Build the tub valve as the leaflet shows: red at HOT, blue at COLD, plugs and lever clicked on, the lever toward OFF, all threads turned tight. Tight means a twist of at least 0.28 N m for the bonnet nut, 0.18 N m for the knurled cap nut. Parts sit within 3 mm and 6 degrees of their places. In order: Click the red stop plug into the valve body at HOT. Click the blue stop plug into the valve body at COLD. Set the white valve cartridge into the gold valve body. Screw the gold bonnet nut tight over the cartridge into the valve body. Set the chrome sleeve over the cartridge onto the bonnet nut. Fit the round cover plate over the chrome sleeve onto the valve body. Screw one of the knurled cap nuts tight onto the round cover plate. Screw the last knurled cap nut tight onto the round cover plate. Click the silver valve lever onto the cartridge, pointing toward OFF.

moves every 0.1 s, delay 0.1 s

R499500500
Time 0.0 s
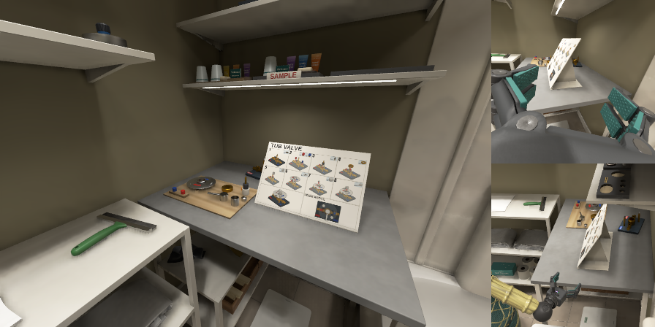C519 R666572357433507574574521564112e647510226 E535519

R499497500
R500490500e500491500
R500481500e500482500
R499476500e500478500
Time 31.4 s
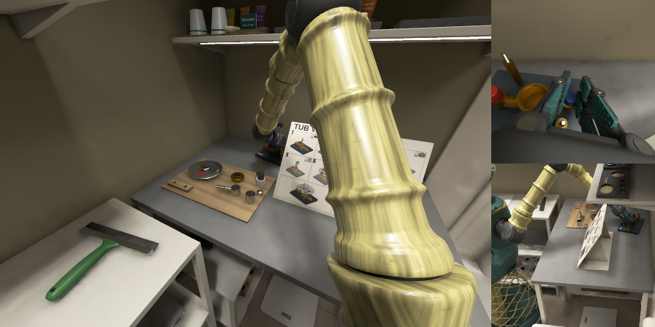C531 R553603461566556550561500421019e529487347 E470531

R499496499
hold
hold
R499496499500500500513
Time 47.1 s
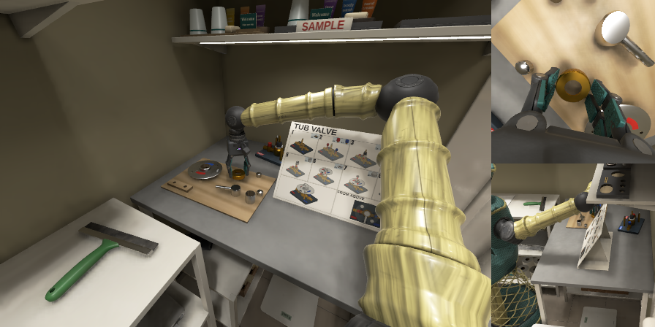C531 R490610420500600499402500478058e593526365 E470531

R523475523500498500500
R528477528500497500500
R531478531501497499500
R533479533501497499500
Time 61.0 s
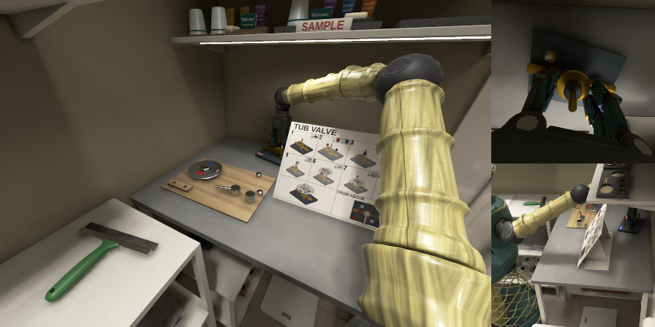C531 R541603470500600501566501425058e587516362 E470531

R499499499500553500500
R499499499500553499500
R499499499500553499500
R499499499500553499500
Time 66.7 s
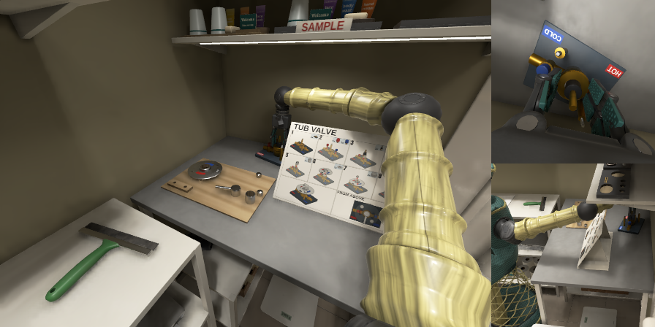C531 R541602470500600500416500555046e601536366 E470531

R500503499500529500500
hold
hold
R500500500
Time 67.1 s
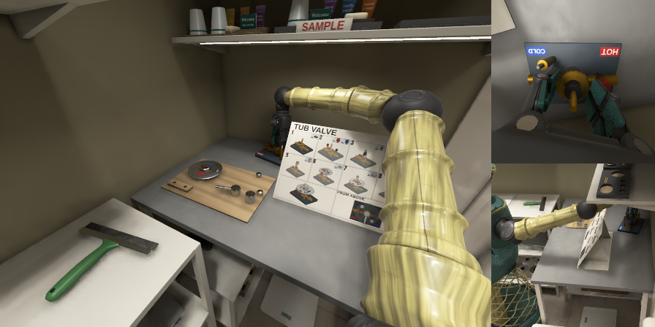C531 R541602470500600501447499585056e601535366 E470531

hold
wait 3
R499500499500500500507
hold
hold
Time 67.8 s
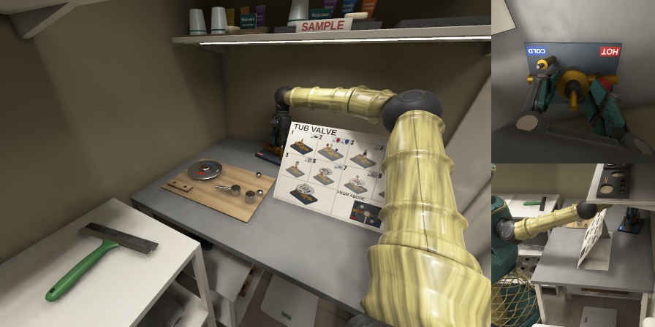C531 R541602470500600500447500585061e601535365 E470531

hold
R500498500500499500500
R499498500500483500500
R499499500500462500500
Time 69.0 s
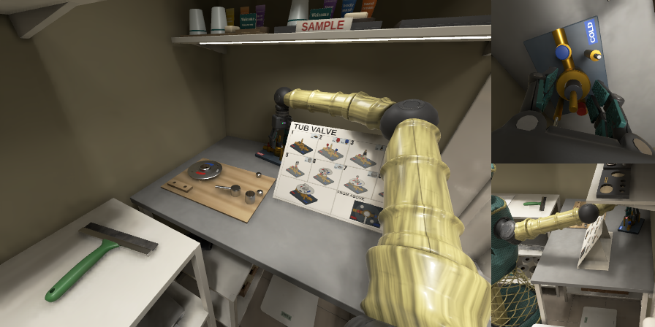C531 R541603470500600500404500471063e603541367 E470531

hold
R499499499500500500493
hold
hold
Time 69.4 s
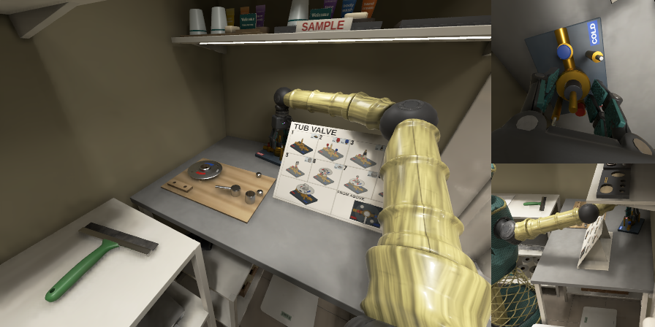C531 R541603470501600500405501469059e602541367 E470531

hold
R499499499500504501496
R499499499500523501500
R499499499501542500500
R499499499501550500500
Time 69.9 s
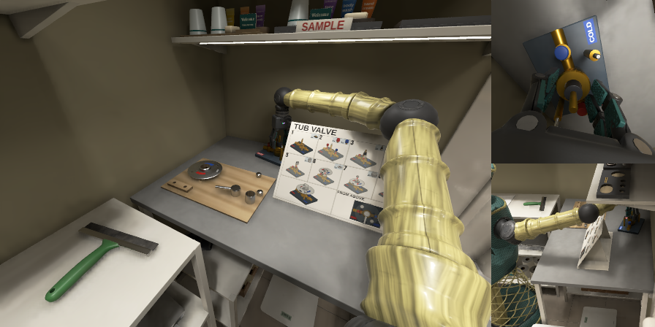C531 R541603470500600500401500483059e602540367 E470531

R498499499500552500500
R499500500500553500500e495491499
R499500500500553500500
R499500500500553500500
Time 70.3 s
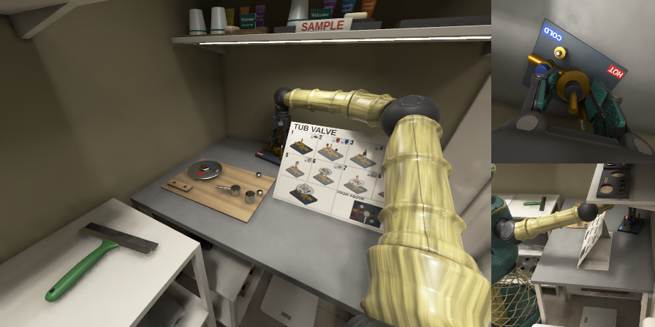C531 R541603470500600500418500557059e601537366 E470531

R499500500500552500500
R499500500500551500500
R499500500500552500500e494488497
R499500500500554500500
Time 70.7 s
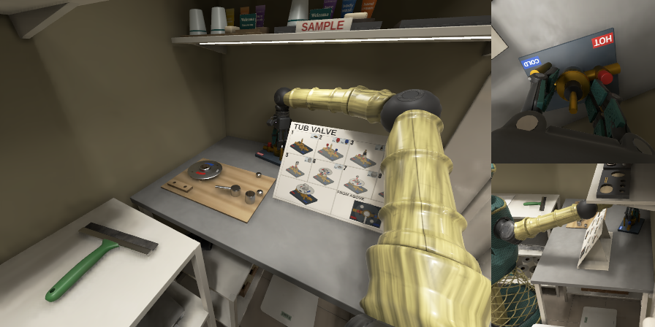C531 R541603470500600500482500598059e600534366 E470531

R499500500500552500500
R499500499500551500500
R499500499500552500500
R499500499500552499500
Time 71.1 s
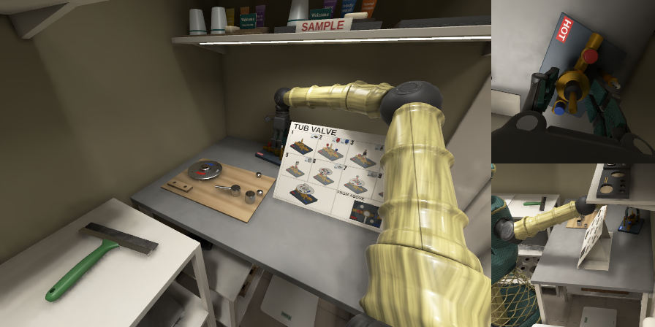C531 R541603470500600500559500581059e597529365 E470531

R499500499500552499500
R499500499500552499500e490486497
R499500499500552500500
R498499499500552499500
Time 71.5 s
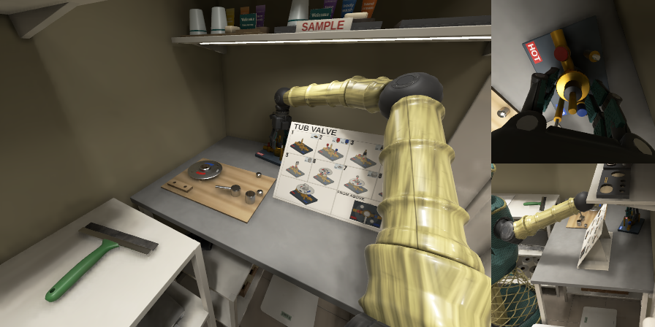C531 R541603470500600500599500514059e594524364 E470531

R498499499500552499500
R498499499500552499500e485484497
R499499499500549500500
R499499499500536500500
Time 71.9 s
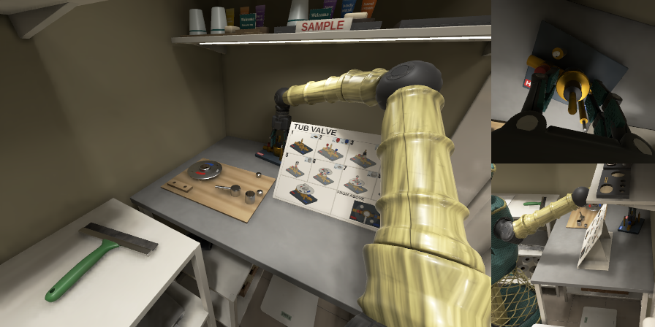C531 R541604470500600501579501439059e589519363 E470531

R498499499500520500500
R498499499500509500500
hold
hold
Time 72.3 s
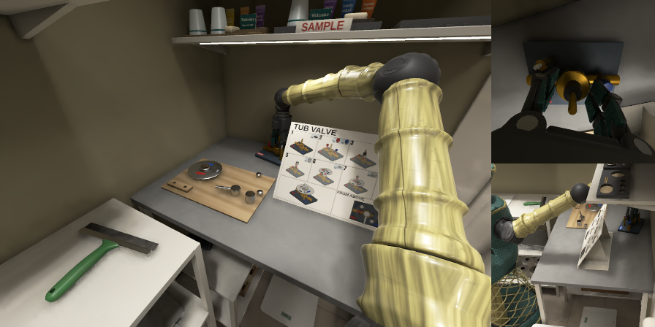C531 R541604470500600501552501414059e586516362 E470531

R498499499500499500510
R498499499500499500504
hold
R500499500
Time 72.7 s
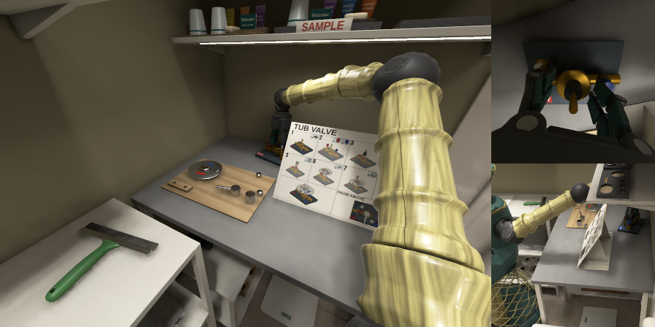C531 R541604470500600501551501414067e586516362 E470531

hold
R500497500500497500500
R499495499500491500500
R499496499500476500500
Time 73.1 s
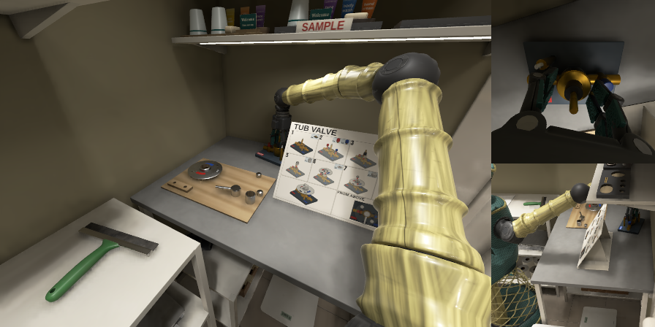C531 R541603470500600501553501415063e586516362 E470531

R500498499500460500500
R500500500500453500500e510511502
R500500500500452500500
R499499499500452499500
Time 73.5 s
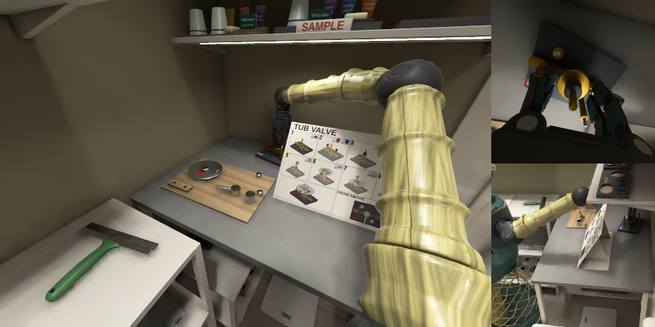C531 R541602470500600500589500454063e590519363 E470531

R500499499500453500500
R500499500500452500500
R500500499500452500500
R499500499500453500500
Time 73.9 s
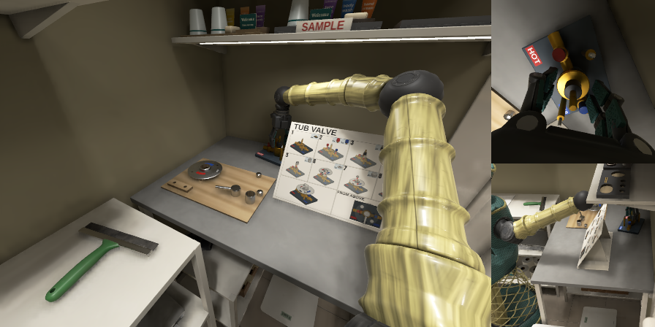C531 R541602470500600500597500525063e594525364 E470531

R499499499500453500500
R499499500500452500500
R499500500500451500500e504508502
R499501499500452500500
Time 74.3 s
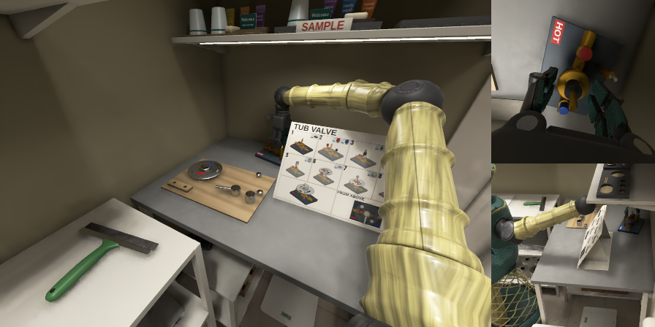C531 R541602470500600501555499583063e597530365 E470531

R499501499500455500500
R500503499500466500500
R500505500500480500500
R499504500500492500500
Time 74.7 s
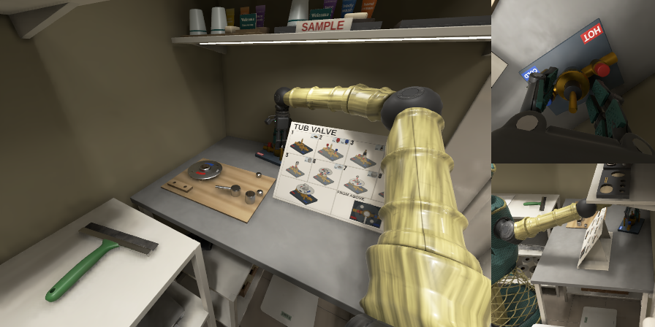C531 R541603470500600501494499600063e600533365 E470531

R499502499
R499500499500500500500
R500500499
hold
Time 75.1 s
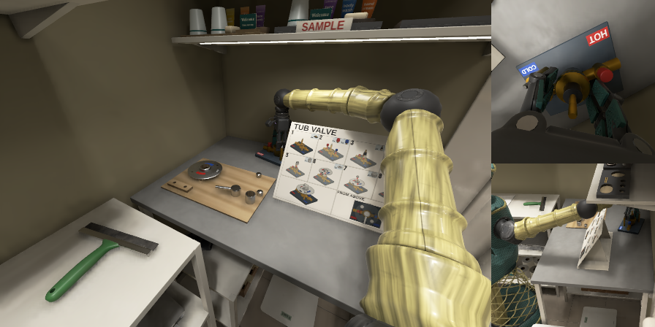C531 R540605470500600500486500599063e600534366 E470531

R500499500500500500493
hold
R499499499
hold
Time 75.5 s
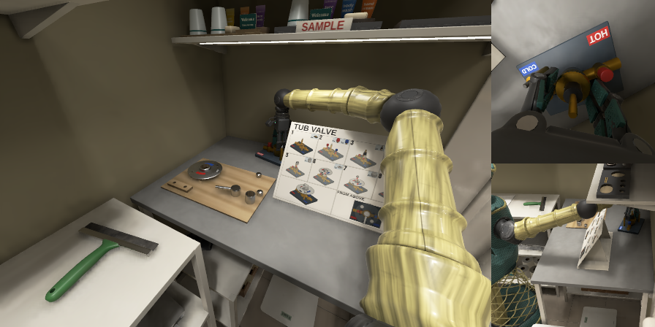C531 R541605470500600500486500599059e600534366 E470531

R499500500500504500500
R499500500500523500496
R499500500500542500500
R499500500500551500500
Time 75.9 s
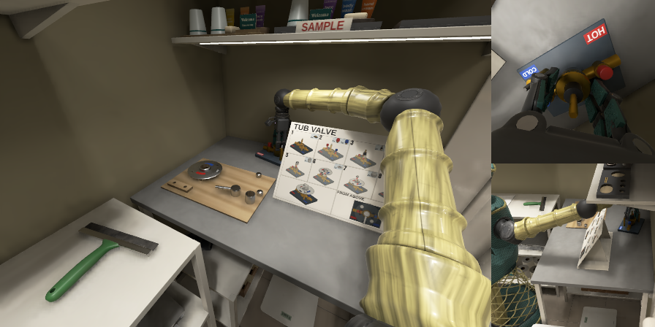C531 R541605470500600500501500600059e599534366 E470531

R499500500500553500500e492487498
R499499500500552499500
R499499500500552499500
R499499499501552500500
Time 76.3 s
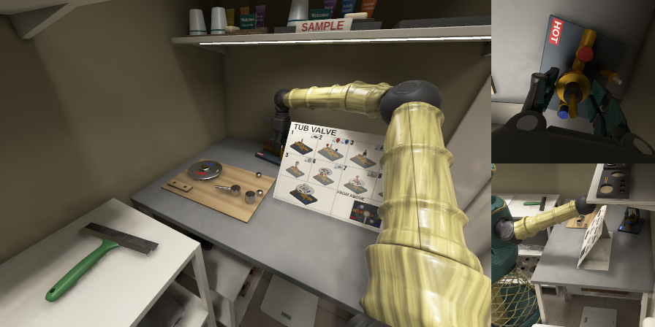C531 R541605470500600500572500570059e596529365 E470531

R499499499501550500500
R499499499500536499500
R499499499500521499500
R499499499500509500500
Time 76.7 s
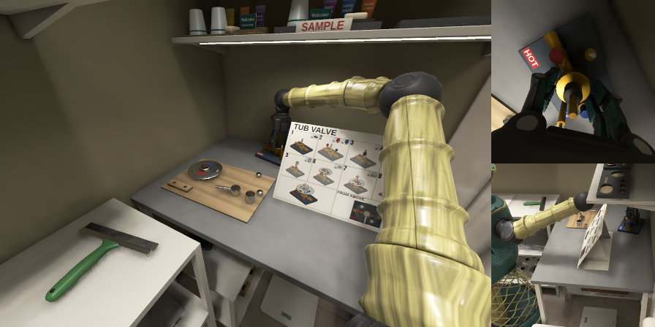C531 R541605470500600500600500508059e594525364 E470531

hold
hold
R499499499500500500510
R499499499500500500504
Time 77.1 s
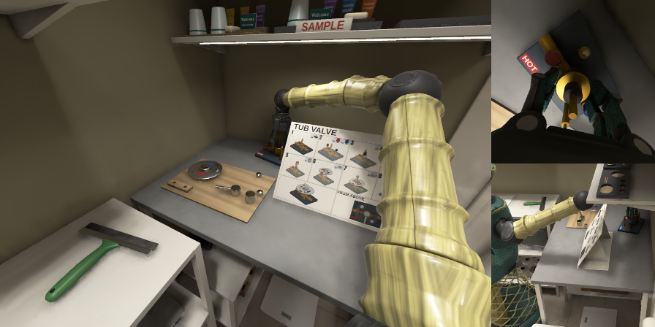C531 R541605470500600500600500499059e593524364 E470531

R499496499500498500500
R499492499500495500500
R500491499500484500500
R500495499500466500500
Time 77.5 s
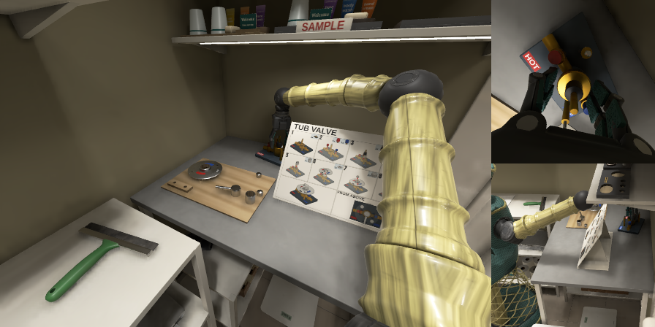C531 R541603470500600500600500506063e593524364 E470531

R500499500500453500500
R500500500500449500500e505509502
R499499499500449500500
R498499499500449500500
